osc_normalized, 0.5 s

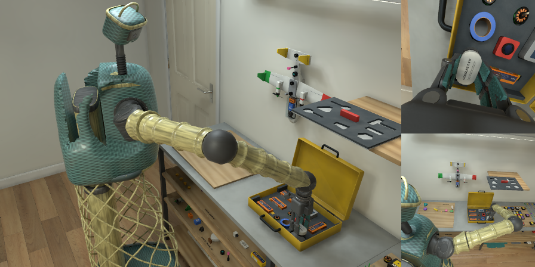R 730 -551 73, 0 -1 -100, 94 33 0, 41. Base. Camera 80 -1703 1188, 17 87 -46, 98 -20 -2

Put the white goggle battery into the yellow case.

[0.012, 0.004, -0.163, 0.000, 0.000, 0.000, 0.98, 0.000, 0.000, 0.000]
